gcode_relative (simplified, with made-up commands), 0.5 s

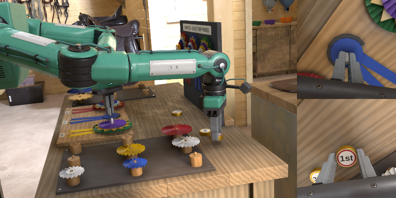R 733 -491 912, 0 0 -100, -51 -86 0, 39. L 442 -122 920, 0 0 -100, -87 -49 1, 6. Base. Camera 401 -1429 1281, 14 96 -24, 98 -17 -8

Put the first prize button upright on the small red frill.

T1 G91 G1 X-0.1 Y0.2 Z1.1 A0.0 B0.0 C0.0 S0.1
T2 G91 G1 X0.3 Y-0.6 Z1.6 A0.0 B0.0 C0.0 S26.4
